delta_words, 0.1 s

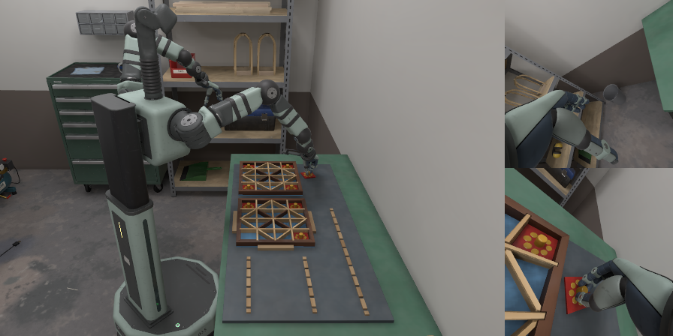R 258 803 1421, 1 100 0, 51 -1 86, 7, tips 12 27 104, 20 47 106, 5 48 105, -8 34 52. L -187 581 1725, 0 100 0, -70 0 -71, 81, tips 13 10 103, 18 -89 104, 3 -89 105, -11 -90 102. Base. Camera 834, 0 48 88, 100 -1 0

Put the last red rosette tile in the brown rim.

R up 13 close 7t501506499i499496499m500499500r500500499 L tipaway 0
